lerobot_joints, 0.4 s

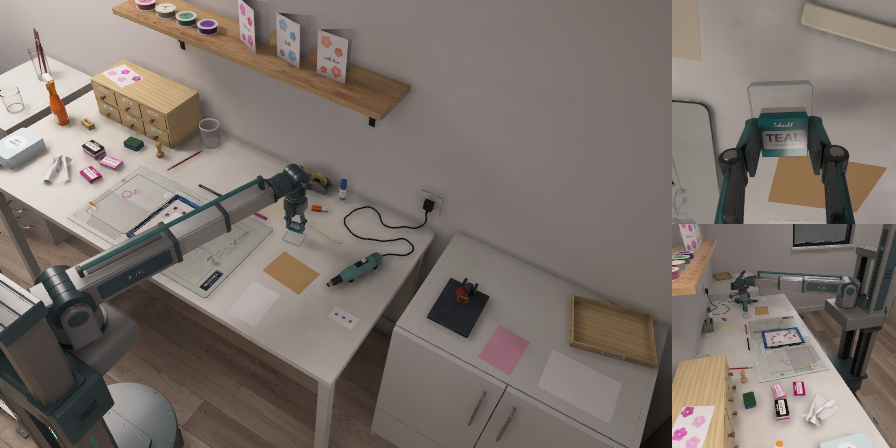R joints 19 93 150 151 0 -93 -27, 767 -252 825, 0 0 -100, 14 -99 0, 39. Torso joints 528. Base. Camera -398 -1046 2303, 61 33 -72, 53 -85 6
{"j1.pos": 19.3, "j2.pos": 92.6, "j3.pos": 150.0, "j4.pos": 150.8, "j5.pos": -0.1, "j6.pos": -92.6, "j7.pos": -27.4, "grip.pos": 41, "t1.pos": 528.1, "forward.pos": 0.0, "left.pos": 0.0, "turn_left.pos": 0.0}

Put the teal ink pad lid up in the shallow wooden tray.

{"j1.pos": 20.5, "j2.pos": 99.7, "j3.pos": 170.1, "j4.pos": 171.0, "j5.pos": -0.1, "j6.pos": -99.6, "j7.pos": -32.3, "grip.pos": 0, "t1.pos": 528.1, "forward.pos": 0.0, "left.pos": 0.0, "turn_left.pos": 0.0}
